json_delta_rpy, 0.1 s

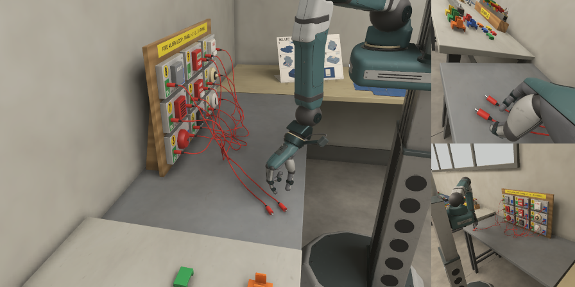R 299 382 856, -15 14 -98, 77 63 -3, 14, tips 15 27 124, 15 67 125, 7 44 74. Base. Camera 155 1236 1442, 34 -83 -45, -93 -36 -4

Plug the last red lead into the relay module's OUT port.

{"arm": {"position": {"x": -1.9, "y": 5.4, "z": -8.9}, "rotation": {"roll": 0.0, "pitch": 0.0, "yaw": 0.6}}}
